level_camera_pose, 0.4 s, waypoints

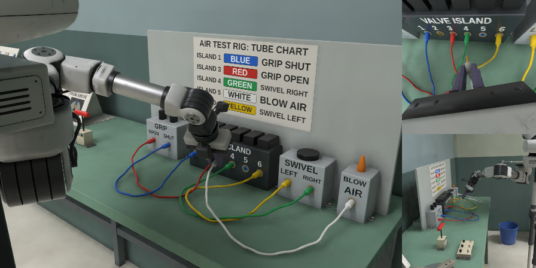R 36 412 977, 21 82 54, 92 2 -38, 14. Base. Camera 521, 0 33 95, 100 1 0
R509603494521582554592502462014 B500500500

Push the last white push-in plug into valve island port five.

R519609500534582546579501439000 B500499500
